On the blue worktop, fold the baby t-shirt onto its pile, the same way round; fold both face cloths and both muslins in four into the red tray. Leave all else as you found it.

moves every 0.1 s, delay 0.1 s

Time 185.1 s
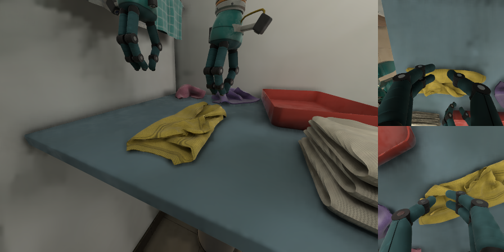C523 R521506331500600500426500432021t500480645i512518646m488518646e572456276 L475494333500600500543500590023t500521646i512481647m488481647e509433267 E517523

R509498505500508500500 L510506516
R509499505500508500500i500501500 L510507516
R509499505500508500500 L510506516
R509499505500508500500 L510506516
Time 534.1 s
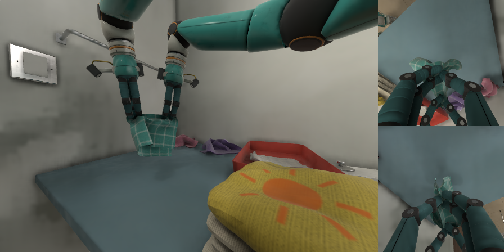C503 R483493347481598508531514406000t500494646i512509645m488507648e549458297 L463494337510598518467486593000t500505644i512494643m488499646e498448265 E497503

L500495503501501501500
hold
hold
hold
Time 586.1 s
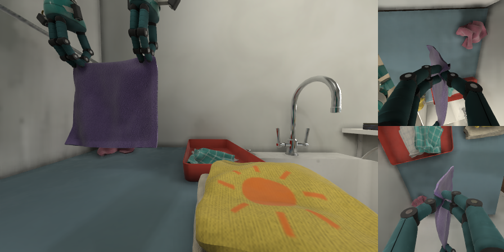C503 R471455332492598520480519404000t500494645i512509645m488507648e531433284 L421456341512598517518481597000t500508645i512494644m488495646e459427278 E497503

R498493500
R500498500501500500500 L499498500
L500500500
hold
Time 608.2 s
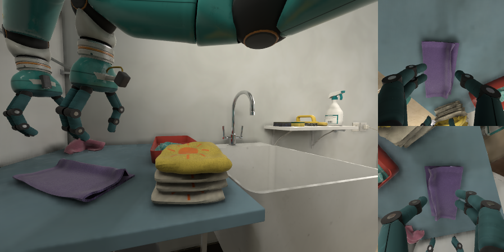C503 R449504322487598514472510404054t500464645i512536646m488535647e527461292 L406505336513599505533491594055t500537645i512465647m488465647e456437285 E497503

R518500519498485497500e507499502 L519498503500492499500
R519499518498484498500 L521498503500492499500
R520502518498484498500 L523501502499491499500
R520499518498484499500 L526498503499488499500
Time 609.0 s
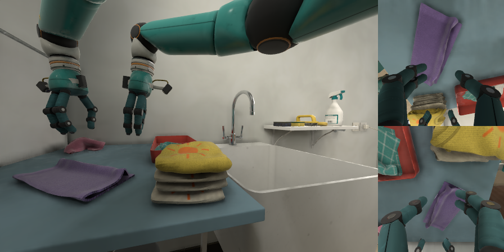C503 R465503337487599501519504402054t500464645i512536646m488535647e534462294 L428503337514599507500492600055t500537645i512465647m488465647e474440280 E497503

R513499511499489501500 L534501498499484498500e525502488
R512499509499491501500 L534500498499485498500
R511500507500491501500 L533500497498485498500
R510501507500492501500 L532501495498484498500
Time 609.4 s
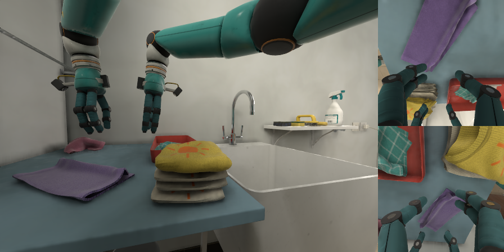C503 R471503341485599498533503406054t500464645i512536646m488535647e535461295 L441503336514599509479494598055t500537645i512465647m488465647e483441275 E497503

R509499507499493501500 L531502495499484499500
R507499505499495501500 L524502495500488499500
R505500503500496500500 L517501496500491499500e511500491
L509500498
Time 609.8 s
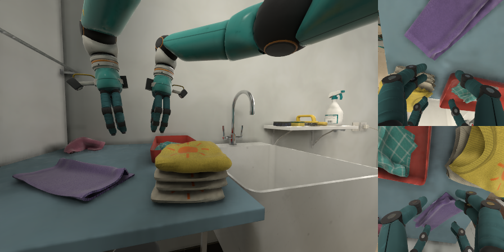C503 R474503343484599495543503410054t500464645i512536646m488535647e536462295 L454504334513599510459496591055t500537645i512465647m488465647e492444269 E497503

R500500501500499500500
hold
R500499500
hold
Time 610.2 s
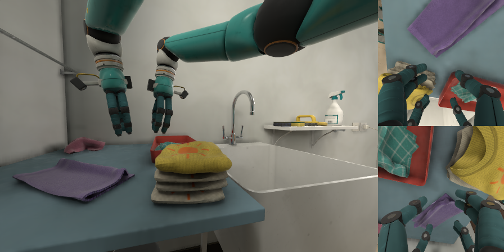C503 R475503344484599495545503411054t500464645i512536646m488535647e536462295 L456504333513599511455496589055t500537645i512465647m488465647e494444268 E497503

hold
B501497505
B504493513
B506488522
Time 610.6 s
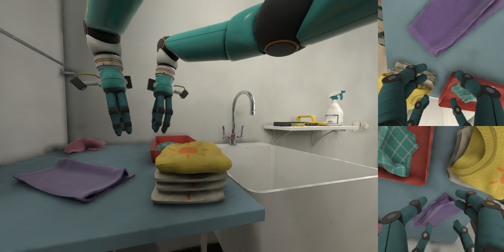C503 R475503344484599495545503411054t500464645i512536646m488535647e537462296 L456504333513599511455496589055t500537645i512465647m488465647e494444268 E497503

L501501501 B508483530
B511478538
B513474546
B515472552
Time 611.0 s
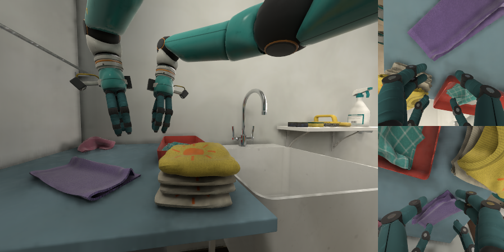C503 R475503344484599495545503411054t500464645i512536646m488535647e537462295 L456504333513598511455496589055t500537645i512465647m488465647e494444268 E497503

B516469557
B517467561
B518465564
B519464566
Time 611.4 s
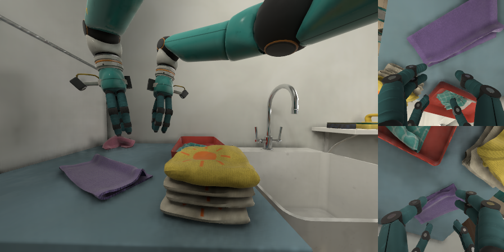C503 R475503344484599495545503411054t500464645i512536646m488535647e536462295 L456505333514599511455496589055t500537645i512465647m488465647e494444268 E497503

B519464566
B519465564
B518467562
B517469558
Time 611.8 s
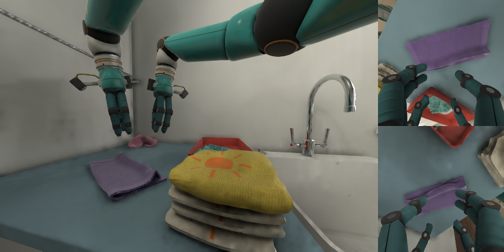C503 R475503344484599495545503411054t500464645i512536646m488535647e536462295 L456505333513599511455496589055t500537645i512465647m488465647e493444268 E497503

B515471553
B513474547
B511478540
B509482533
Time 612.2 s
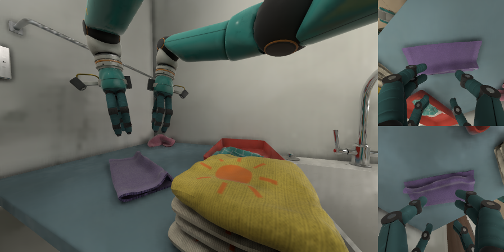C503 R475503344484599495545503411054t500464645i512536646m488535647e536462296 L456505333513599511455496589055t500537645i512465647m488465647e493444268 E497503

B506487524
B504492516
hold
hold
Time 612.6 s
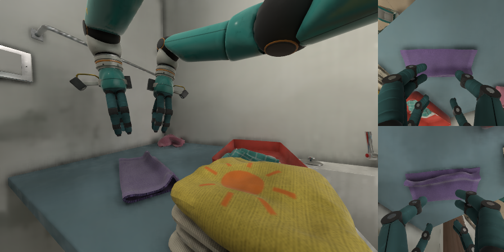C503 R475503344484599495545503411054t500464645i512536646m488535647e536462295 L456505333513599511455496589055t500537645i512465647m488465647e493444268 E497503

hold
R499504499 L500504499 B500500501
R498509499499500500500 L500508499500500499500
R497514499 L499514498499500499500
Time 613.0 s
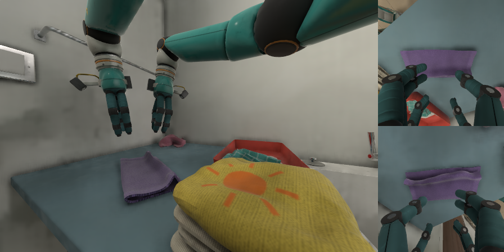C503 R475504344484599495545503411054t500464645i512536646m488535647e536463295 L456506333514598511455497589055t500537645i512465647m488465647e494445268 E497503

R497517499499499500500 L498517498499499499500
R497520498498499500500 L499519498499499498500
R497519499 L499519498499500498500
R497519499498499500500 L499520498498500499500
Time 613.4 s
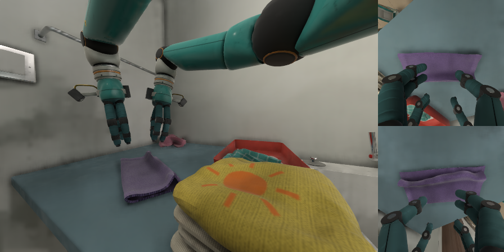C503 R474512343484598492546500411054t500464645i512536646m488535647e535467295 L455513332516598509454499589055t500537645i512465647m488465647e493448270 E497503

R498519499 L499519499499500499500
R499519499499500500500 L500519500499500498500e497504504
R500520500498500500500 L500519500
R500521501 L500519500499500499500
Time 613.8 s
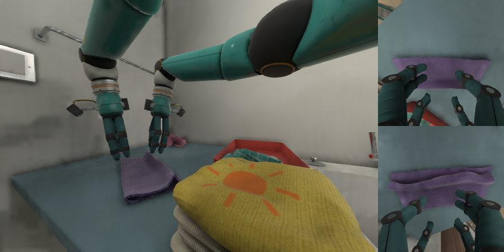C503 R473520343484598490546498411054t500464645i512536646m488535647e534472295 L455521332518598507454502589055t500537645i512465647m488465647e492451272 E497503

R500519501499500499500 L500520500498500499500
R503518502499500499500 L503519502
R505516503499500499500 L505515503
R507511504 L507511504
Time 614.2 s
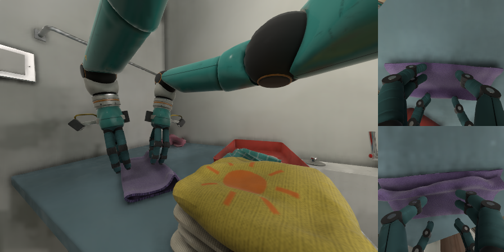C503 R474528343485598488546496411054t500464645i512536646m488535647e532475295 L456529332519598505454504589055t500537645i512465647m488465647e492455274 E497503

R507507504 L507507504
R505503502 L504504502
hold
L500500500
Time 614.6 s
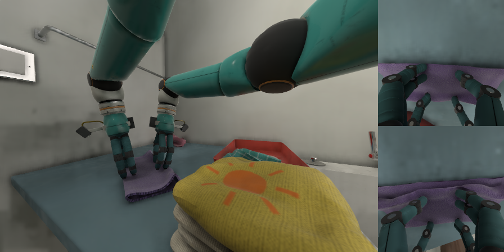C503 R476530344485598487546496412054t500464645i512536646m488535647e533476295 L458532333519598505454504589055t500537645i512465647m488465647e492456274 E497503

R500501500t500499501
hold
Ri500500501
Rt500499500
R500501501
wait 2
R501502500 L500501500
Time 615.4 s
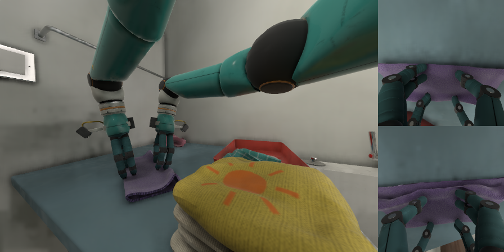C503 R476531344485598487546496411055t500463646i512535647m488535647e533477295 L458532333519598506454504589055t500537645i512465647m488465647e492456274 E497503

L500502500
R500502501
R500502501i500501500
hold
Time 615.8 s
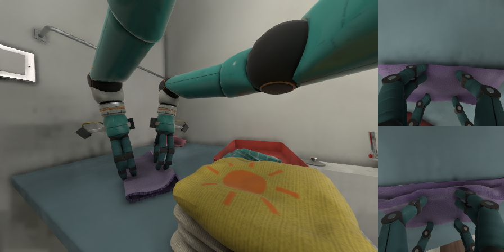C503 R476531344485598487546496412055t500463646i512535647m488535647e533477295 L458532333519598506454504589055t500537645i512465647m488465647e492457274 E497503

hold
R500503500 L500501501
Ri500501500 L500502501
R500503501
Ri500501500
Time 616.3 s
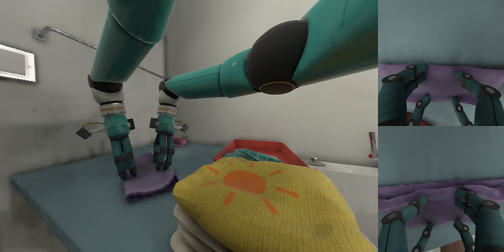C503 R476531344485598487546496412055t500463646i512535647m488535647e533477295 L458533333519598506454504589055t500537645i512465647m488465647e492457274 E497503

hold
Rt500499500
hold
L500502500
hold
L500502500
hold
